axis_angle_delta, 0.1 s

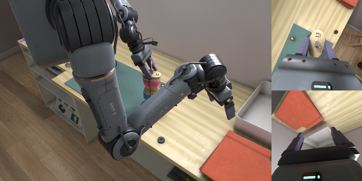R 469 -215 287, 34 0 -94, 0 100 0, 94. L 344 135 251, 31 -33 -89, -73 -68 0, 49. Base. Camera -22 -716 948, 24 72 -65, 93 -37 -7

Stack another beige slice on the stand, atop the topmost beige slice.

right position: 0.0 0.0 0.0
left position: 0.0 0.0 0.0; gripper: 6.4
base: 0.0 0.0 0.0
